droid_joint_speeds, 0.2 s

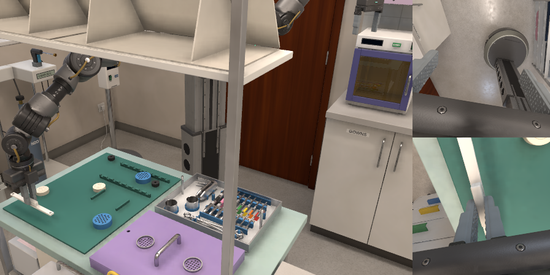R joints 52 82 -116 38 -34 41 46, 182 -865 60, 0 0 -100, -41 91 -1, 11. L joints -12 140 26 114 -72 46 139, 400 411 510, 0 0 -100, 0 -100 0, 110. Torso joints 928. Base. Camera 1314 -957 760, -75 50 -43, 56 83 1

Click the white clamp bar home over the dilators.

[1.13, 0.48, 0.31, 0.69, -1.32, -0.98, -0.76, 1.00, 0.00, 0.01, 0.00, 0.00, 0.00, 0.00, 0.00, 0.00, 0.000, 0.000, 0.000, 0.00]
